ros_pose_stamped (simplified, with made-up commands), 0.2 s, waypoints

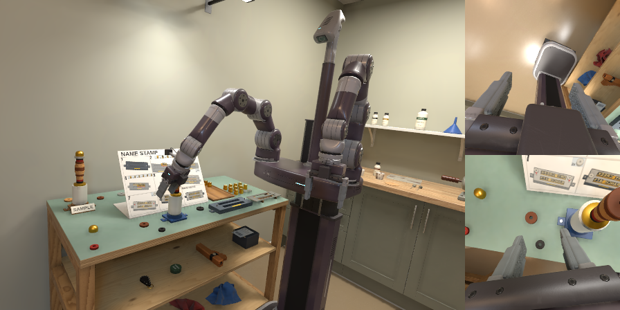R 545 -279 1014, 14 -46 -87, -95 -30 1, 55. L 275 232 1102, -1 0 -100, 20 -98 0, 94. Base. Camera 1058 599 1363, -69 -70 -18, -72 68 10
right_pose: {position: {x: 0.5451, y: -0.2787, z: 1.0135}, orientation: {x: 0.782, y: -0.571, z: 0.201, w: 0.150}}
right_gripper: {position: 0.0551}
left_pose: {position: {x: 0.2754, y: 0.2324, z: 1.1021}, orientation: {x: -0.995, y: -0.099, z: 0.005, w: 0.001}}
left_gripper: {position: 0.0940}
base: {forward: 0.0000, left: 0.0000, turn_left: 0.000}

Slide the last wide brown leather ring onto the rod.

right_pose: {position: {x: 0.5741, y: -0.3005, z: 0.9723}, orientation: {x: 0.781, y: -0.564, z: 0.215, w: 0.163}}
left_pose: {position: {x: 0.2751, y: 0.2323, z: 1.1021}, orientation: {x: -0.995, y: -0.099, z: 0.005, w: 0.002}}
base: {forward: -0.0001, left: 0.0000, turn_left: 0.000}
